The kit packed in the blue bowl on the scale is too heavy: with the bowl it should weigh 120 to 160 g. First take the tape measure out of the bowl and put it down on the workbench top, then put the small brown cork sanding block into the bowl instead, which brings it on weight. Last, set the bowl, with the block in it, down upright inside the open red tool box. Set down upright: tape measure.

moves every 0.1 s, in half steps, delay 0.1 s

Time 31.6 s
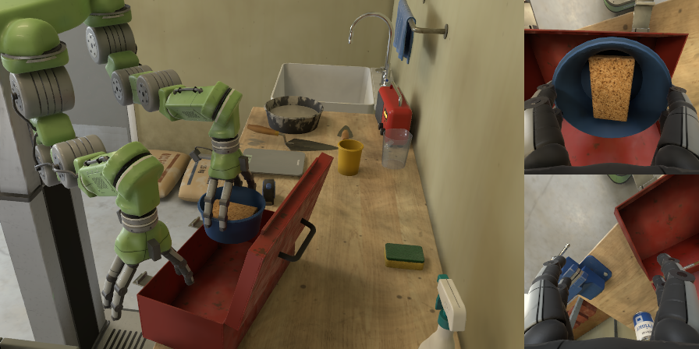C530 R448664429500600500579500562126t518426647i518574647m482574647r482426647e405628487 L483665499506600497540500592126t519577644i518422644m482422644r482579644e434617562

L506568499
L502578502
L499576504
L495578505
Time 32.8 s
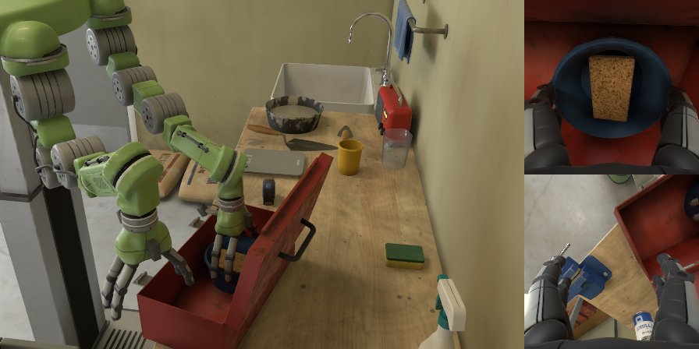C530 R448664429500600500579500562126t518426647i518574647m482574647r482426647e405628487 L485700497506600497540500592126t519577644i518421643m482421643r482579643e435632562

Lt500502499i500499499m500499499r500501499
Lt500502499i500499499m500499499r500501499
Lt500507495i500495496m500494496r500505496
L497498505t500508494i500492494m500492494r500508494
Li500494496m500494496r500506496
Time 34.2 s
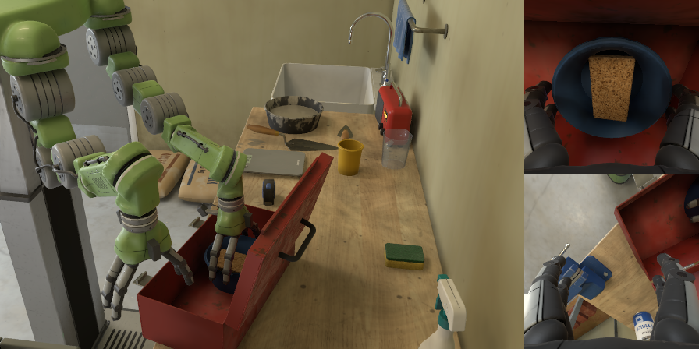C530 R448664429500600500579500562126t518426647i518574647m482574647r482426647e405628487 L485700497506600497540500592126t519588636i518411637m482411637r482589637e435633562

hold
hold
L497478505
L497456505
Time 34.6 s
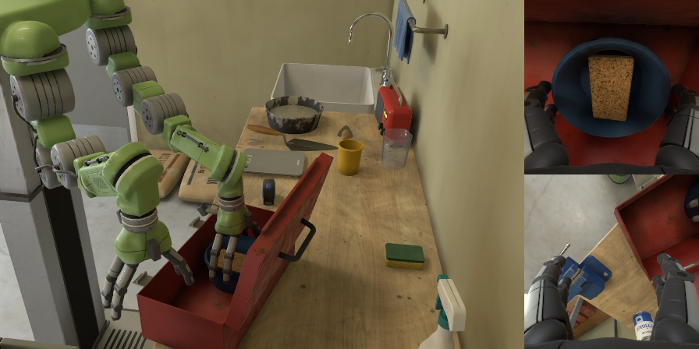C530 R448664429500600500579500562126t518426647i518574647m482574647r482426647e405628487 L485700498506600497540500592126t519588636i518411637m482411637r482589637e435633562

L497430505
L495412505
L495402505e501456494
L497400505e505450493
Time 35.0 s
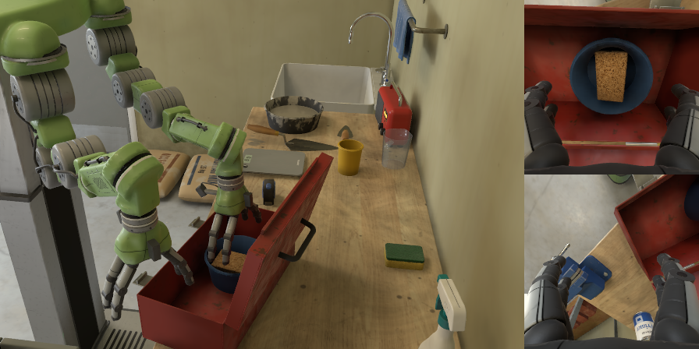C530 R448664429500600500579500562126t518426647i518574647m482574647r482426647e405628487 L485684498507600497540501592126t519588636i518411637m482411637r482589637e435629562

L499402504
L497408505
L497430505
L497452505
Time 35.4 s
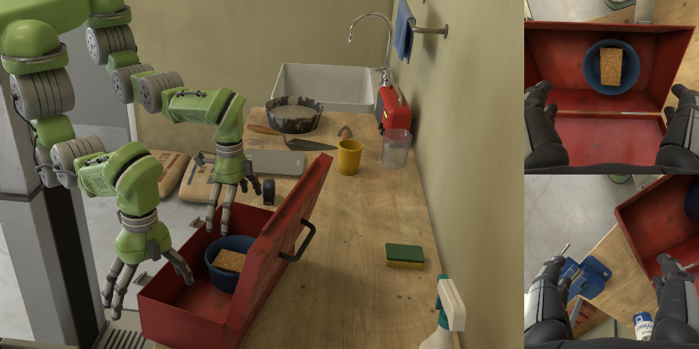C530 R448664429500600500579500562126t518426647i518574647m482574647r482426647e405628487 L485664498507600497540500592126t519588636i518411637m482411637r482589637e435618562

L497476505
L497490505
hold
hold
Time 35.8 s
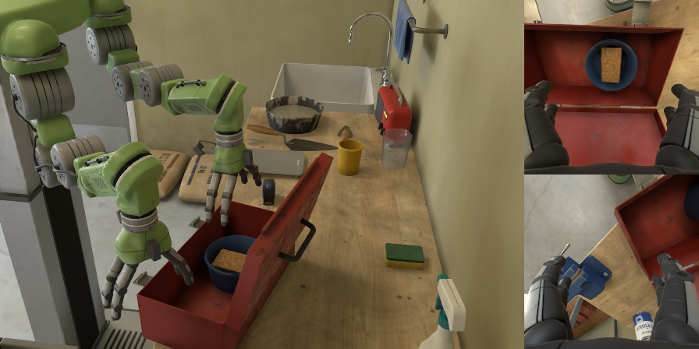C530 R448664429500600500579500562126t518426647i518574647m482574647r482426647e405628487 L485660498506600497540500592126t519588636i518411637m482411637r482589637e436613561

hold
hold
hold
hold
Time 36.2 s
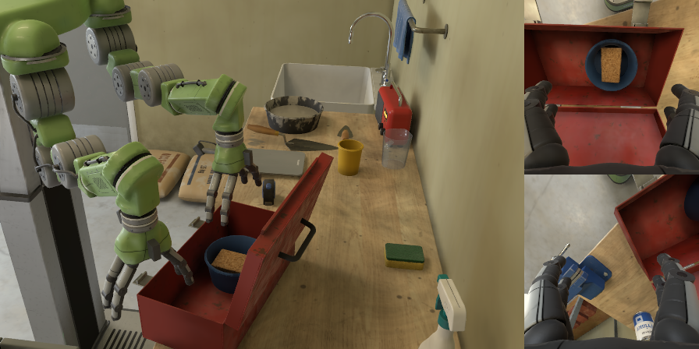C530 R448664429500600500579500562126t518426647i518574647m482574647r482426647e405628487 L485660498506600497540500592126t519588636i518411637m482411637r482589637e436613561

hold
hold
hold
hold
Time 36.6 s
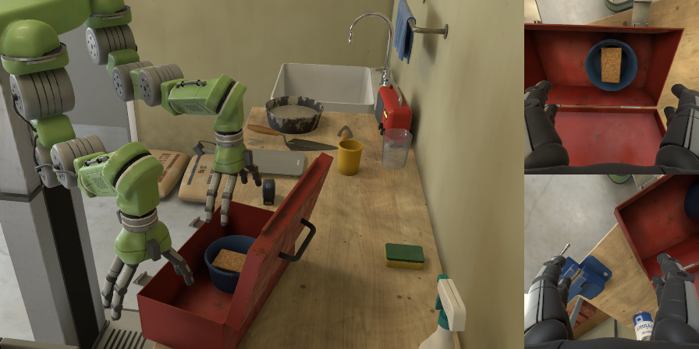C530 R448664429500600500579500562126t518426647i518574647m482574647r482426647e405628487 L485660498506600497540500592126t519588636i518411637m482411637r482589637e436613561

done
